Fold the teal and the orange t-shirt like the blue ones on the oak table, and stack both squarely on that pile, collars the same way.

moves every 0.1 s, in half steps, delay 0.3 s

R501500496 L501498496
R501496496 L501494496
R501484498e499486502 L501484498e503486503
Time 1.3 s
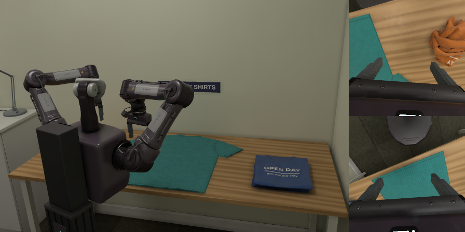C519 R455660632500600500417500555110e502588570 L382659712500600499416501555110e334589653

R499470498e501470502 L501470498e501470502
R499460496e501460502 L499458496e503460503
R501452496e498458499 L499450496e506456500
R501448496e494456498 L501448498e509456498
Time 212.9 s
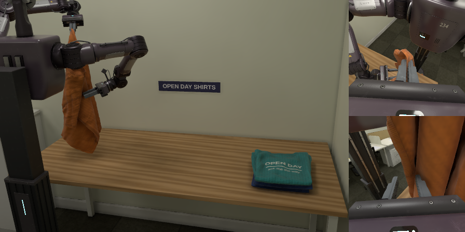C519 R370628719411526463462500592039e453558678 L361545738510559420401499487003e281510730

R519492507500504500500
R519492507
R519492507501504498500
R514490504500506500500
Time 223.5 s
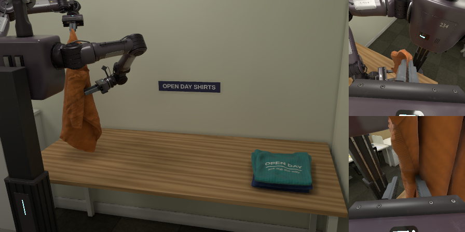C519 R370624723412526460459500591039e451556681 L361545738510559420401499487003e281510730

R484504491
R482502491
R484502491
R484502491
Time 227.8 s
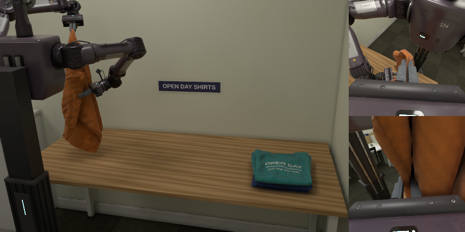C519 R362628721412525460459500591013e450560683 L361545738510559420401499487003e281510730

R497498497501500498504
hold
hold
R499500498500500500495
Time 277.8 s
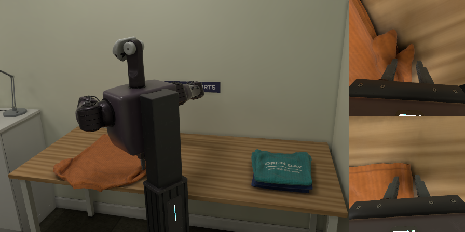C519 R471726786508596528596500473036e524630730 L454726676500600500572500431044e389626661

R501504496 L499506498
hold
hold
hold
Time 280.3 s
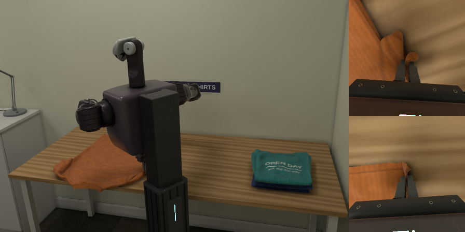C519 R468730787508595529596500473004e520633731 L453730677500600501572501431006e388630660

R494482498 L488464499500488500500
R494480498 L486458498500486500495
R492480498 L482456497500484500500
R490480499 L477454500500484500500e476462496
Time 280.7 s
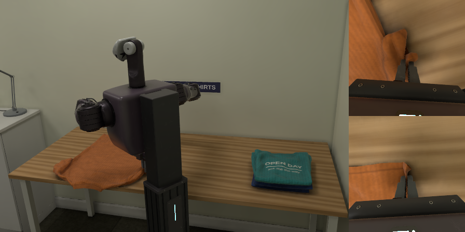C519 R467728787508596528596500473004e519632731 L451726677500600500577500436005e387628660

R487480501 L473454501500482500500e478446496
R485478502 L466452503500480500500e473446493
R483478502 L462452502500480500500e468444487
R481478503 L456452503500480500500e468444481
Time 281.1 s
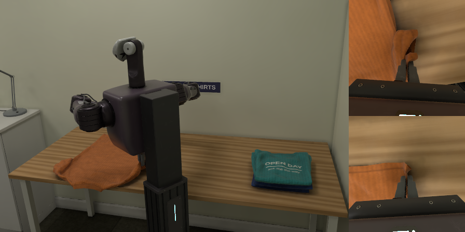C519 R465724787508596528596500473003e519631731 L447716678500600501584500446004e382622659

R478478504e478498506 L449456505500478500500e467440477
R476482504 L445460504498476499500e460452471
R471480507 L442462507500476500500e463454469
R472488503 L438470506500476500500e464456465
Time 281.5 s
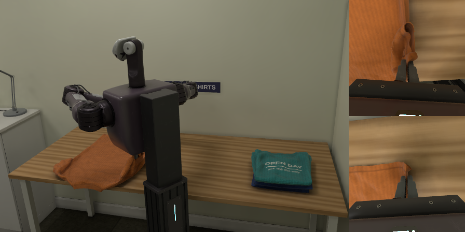C519 R461720788508596528596500473003e516630732 L438706679500600501591500460004e375610656

R470486504 L434474507500476500500e460466462
R471488507 L432482507500476500500
R469490506 L432490507500476500500
R470496504 L432498507500476500500
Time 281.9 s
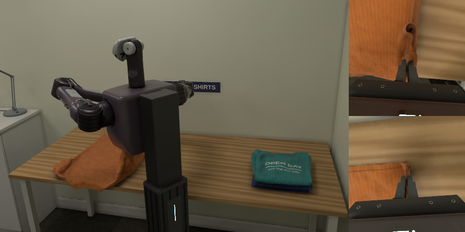C519 R455717790508596528596500473003e511630733 L424698681500600501597500477004e367599649

R472500505 L434504507499476502500
R474502505 L436512508499476502500
R474504505 L440518507500476500500
R474506505 L445524506500478500500
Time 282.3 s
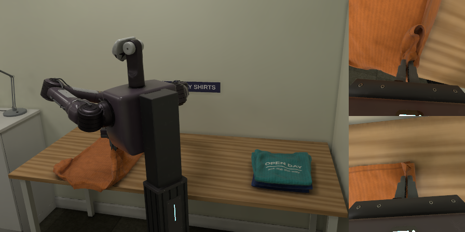C519 R448716792508596528596500473003e504630734 L409696683500600500600500495004e358597640

R476508504 L449528505500478500500
R481510503 L453532504502478501500
R483512502 L458536501502480501500
R485512500 L467538501500480500500
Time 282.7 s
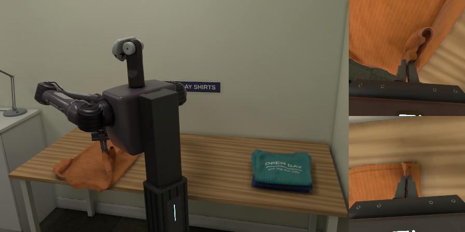C519 R442718794508596528596500473003e495631734 L395702685500600500599500515004e352601634

R490512499 L470538502500480500500
R492514500 L475538502502482501500
R492514500 L481536501502484501500
R494512498 L485534500500486500500
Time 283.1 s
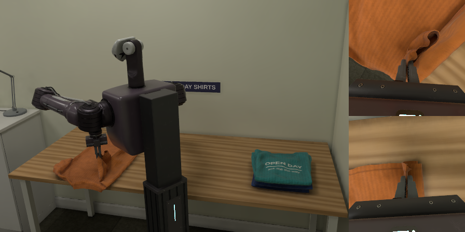C519 R438720795508596528596500473003e491632734 L388709686500600500596500528004e350605633

R495510497 L488530499500486500500
R497508497 L492526498500488500500
R499506498 L494522498500490500500
L497514497
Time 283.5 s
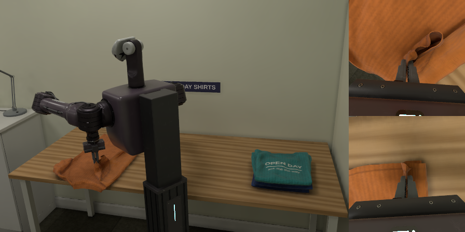C519 R437724795508596528596500473003e488634733 L383717687500600500592500540004e349610632

hold
hold
hold
hold
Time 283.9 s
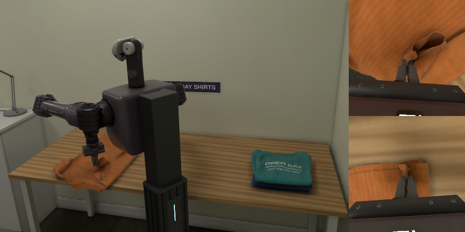C519 R436725796508596528596500473003e486634733 L382722687500600500589500545004e349614633

L501498498
hold
R501496496
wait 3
R503498497 L501502496
R503500497 L505506497
R505502495 L507510496
R508504494 L507512496
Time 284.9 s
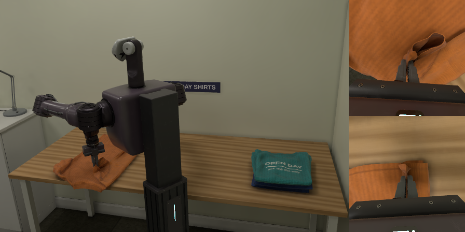C519 R436725795508596528596500473003e487634733 L382721687500600500590500545004e349614633

R508504494 L510512494
R507504496 L512512495
R505502495 L509510496
R503502495 L505508497
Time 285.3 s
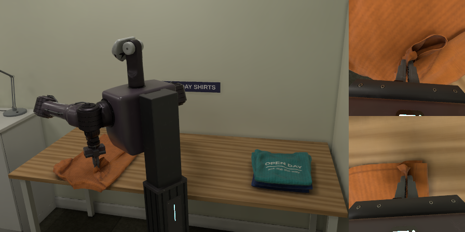C519 R437726795508596528596500473003e488635733 L384724687500600500590500545004e349615634

hold
hold
hold
hold
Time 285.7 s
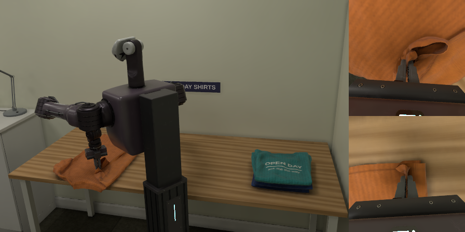C519 R438727795508596528596500473004e489635733 L385726687500600500590500544004e350617635

hold
R499498498500500500512 L497498497500500500511
R496498499500500500532 L495500497500500500531
R490498499 L489500495
R485498500 L483500493
R485498500 L485498494
R487496501 L487498494
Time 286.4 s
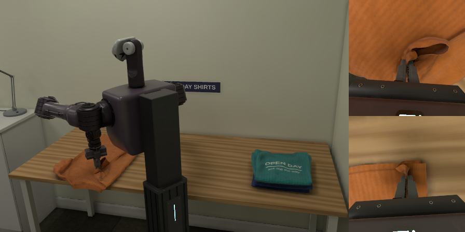C519 R438727795508596528596500473004e488635733 L385726686500600500590500544004e350617634

R485494502 L483496493
R479492503 L477492494
R474490503 L475492493
R474488503 L473492491
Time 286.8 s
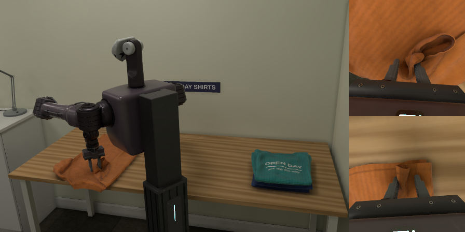C519 R435727796508596528596500473036e483635732 L382726686500600500590500544035e349616632

R477486502 L473490491
R477484502 L473486493
R479476501 L477478494
R482466499 L479468492
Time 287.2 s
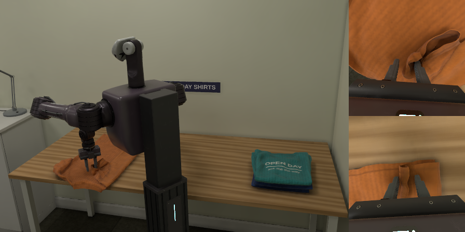C519 R429726798508596528596500473036e475635730 L376725685500600500590500545035e347615629

R488454499 L485458494
R493448496 L491450495
R497446495 L495448497
R502450494 L497452497
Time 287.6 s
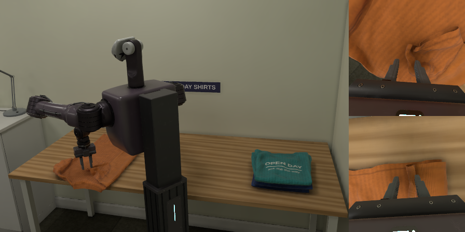C519 R423720799508596528596500473036e465631727 L370719683500600500590500544035e344610624

R503452495 L499454498
R502458494 L501458498
R503474495 L501474498
R504490493
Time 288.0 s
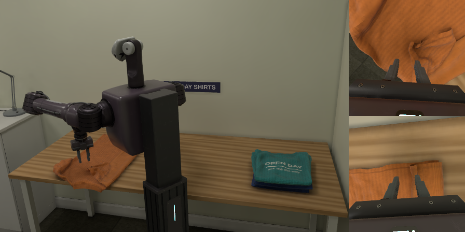C519 R422710800508596528596500473036e467627728 L369709683500600500590500544035e343606622

hold
hold
hold
hold
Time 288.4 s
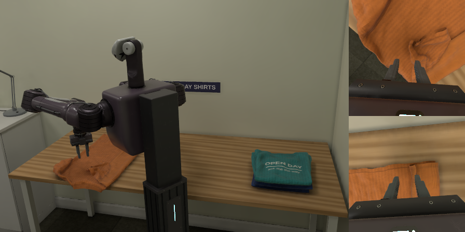C519 R422705800508596528596500473036e469625730 L369704683500600500590500545035e343603620

L502498499
R506498493
hold
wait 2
L510502494500500500497
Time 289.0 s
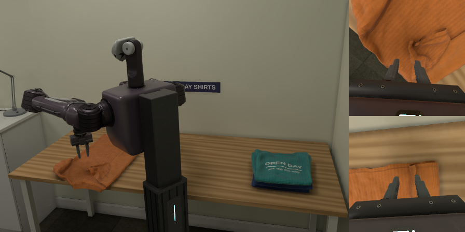C519 R422705799508596528596500473036e469625730 L369704683500600500590500545035e343603621

L522506489
L533512486
L542516484
L548520482
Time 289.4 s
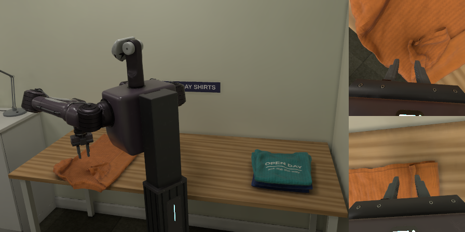C519 R422705799508596528596500473036e470625730 L370704683500600500590500545035e343604621

L553522479502500501488
L551526479e507514519
L547530479e509516521
L542538482e514526526
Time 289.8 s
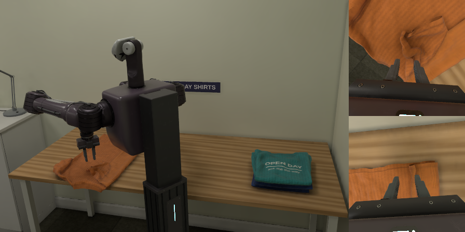C519 R422705799508596528596500473036e470625730 L381709679500600500590500544020e344607624

R502498494 L537546485
L523546490
L510542494
L499534498
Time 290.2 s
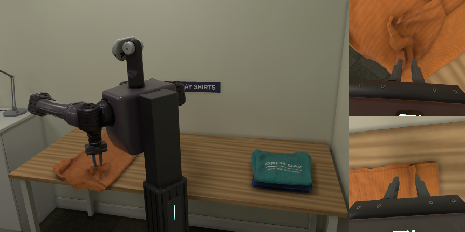C519 R422705799508596528596500473036e470625730 L390716676500600500590500544020e346610627

L496526499
L489518503
L481514507
L477508510
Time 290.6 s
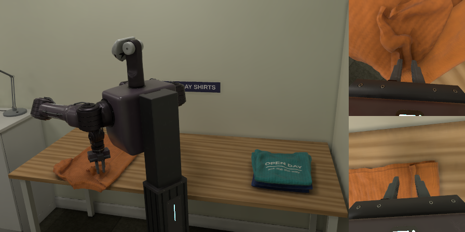C519 R422705799508596528596500473036e470625730 L392725675500600500590500545020e347616630

L472504511
L470500513500500500500
L468500512
L467498514
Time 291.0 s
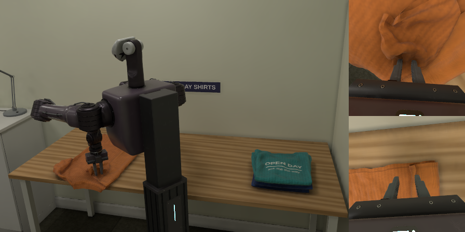C519 R422705799508596528596500473036e470625730 L387728677500600501590500544020e347618630

L467498514
L467500514
L468500512
L468500512
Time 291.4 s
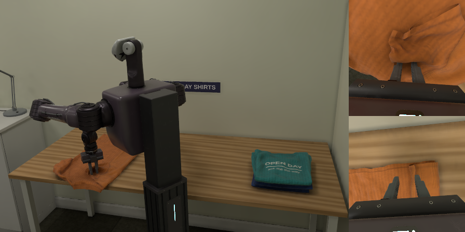C519 R422705799508596528596500473036e470625730 L380728681500600500590500545020e346617629

L468500512
L468498512
L468498512e504496509
L468498512
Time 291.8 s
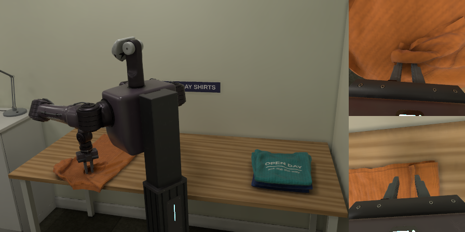C519 R422705799508596528596500473036e470625730 L373728684500600500590500544020e346617628

L468496512
L468492510
L471488509
L473480509
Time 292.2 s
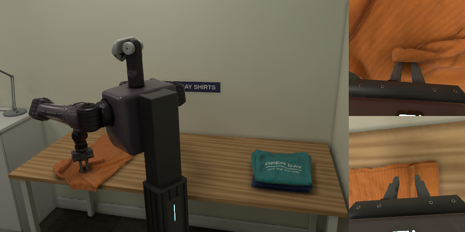C519 R422705799508596528596500473036e470625730 L366728687500600500590500544020e346616628

L473474507
L473466507
L471460507
L471458509
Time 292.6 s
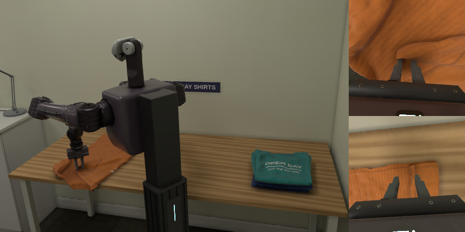C519 R422705799508596528596500473036e470625730 L359725690500600501590500544020e346615628

L473460507
L478466506
L484474506
L491486502
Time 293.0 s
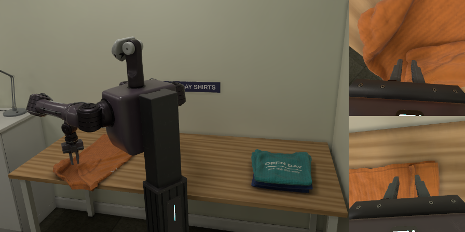C519 R422705799508596528596500473036e470625730 L352717692500600501590500545020e345610627

hold
hold
hold
hold
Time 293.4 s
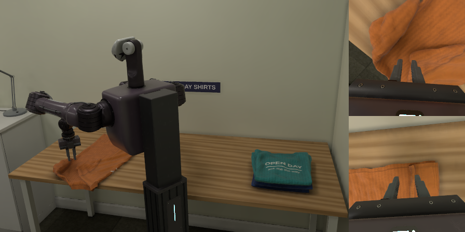C519 R422705799508596528596500473036e470625730 L349712693500600501590500545020e345608626

L506500491500498500500
L515500483500496500504
L522502473500494500500
L526504466500492500506
L530504458500492500500e492500483
L532504457500490500509e491500481
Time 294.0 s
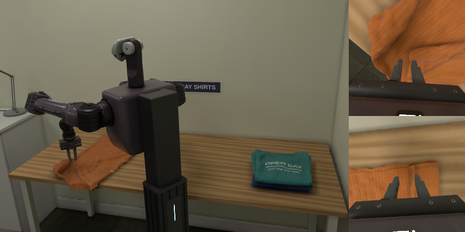C519 R422705799508596528596500473036e470625730 L352713690500600501588500547020e344608624

L534506457500490500500e491504481
L537506456500490500503
L537506456500490500500
L534506457500490500500
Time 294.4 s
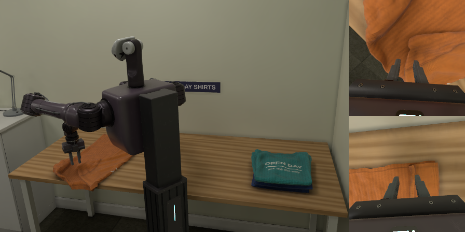C519 R422705799508596528596500473036e470625730 L358714682500600501585500553029e342608620

L532510457500492500500
L531516461500492500500
L527528468
L521540477501500498503
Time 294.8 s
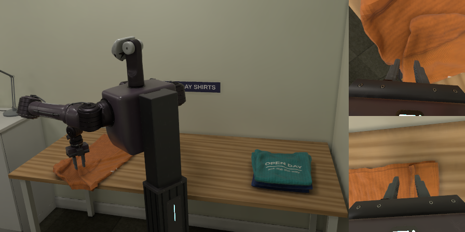C519 R422705799508596528596500473036e469625730 L366716673500600501581500559032e340609614

L512544487
L503542497500500500500
L502532499e506512518
L502522499e505508514
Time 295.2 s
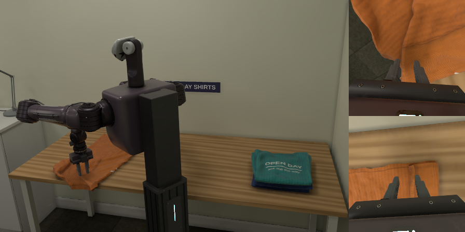C519 R422705799508596528596500473036e469625730 L371724667500600501579499561032e339614613

L500510500
L501502498500500500497
hold
hold
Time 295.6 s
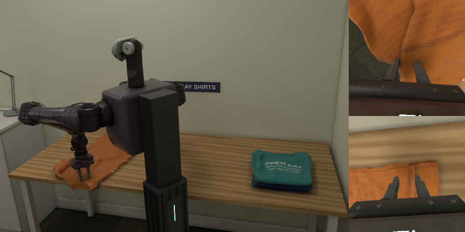C519 R422705799508596528596500473036e469625730 L371730667500600500579500561035e340616615

L501500498500500500496
L501500498500500500509
hold
hold
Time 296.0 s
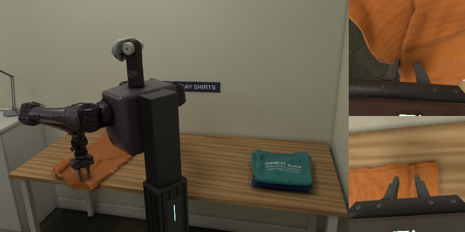C519 R422705799508596528596500473036e470625730 L371730667500600500579500561031e340617615

hold
L502500499500500500497
L504500501500500500490
L506498502
L506498502500500500490
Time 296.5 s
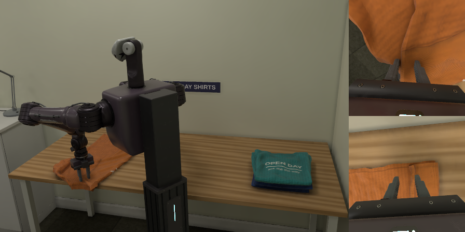C519 R422705799508596528596500473036e470625730 L371730667500600500579500561034e340617615

L504500501500500500490
L504500501500500500490
L504500501
L504500501502500501495
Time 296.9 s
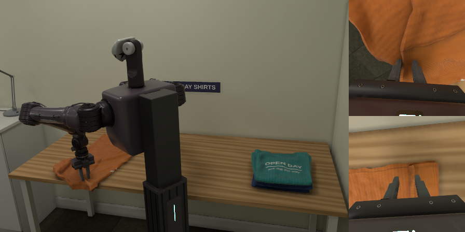C519 R422705799508596528596500473036e470625730 L372730667501600500579499561018e340617616

L506498502
L506498502500500500497
L506500502
L503500503
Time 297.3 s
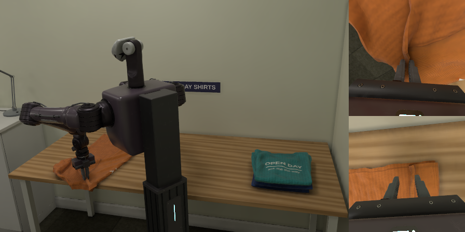C519 R422705799508596528596500473036e470625730 L373730668500600501579499561008e340617616

L504500501
L506500502
hold
hold
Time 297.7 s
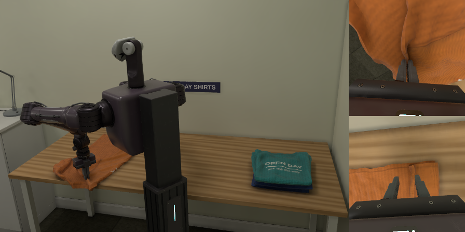C519 R422705799508596528596500473036e470625730 L373730669500600500579499561003e341617617

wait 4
L503492497
L505486495
L510480494
L512474493
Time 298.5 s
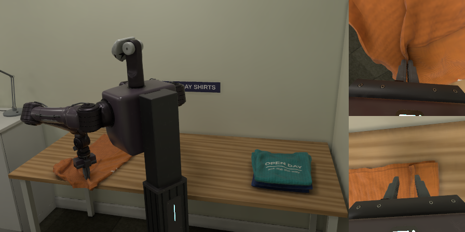C519 R422705799508596528596500473036e470625730 L374730669500600500579499561003e341617618

L515470492499498502500
L519470491
L522470489500498500500
L524472488500496500500
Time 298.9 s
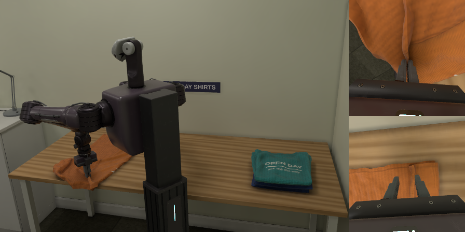C519 R422705799508596528596500473036e470625730 L376725668500600501579499561003e340615617

L524474488500496500500
L526474488500496500500
L528478487500496500500
L531482485500496500500
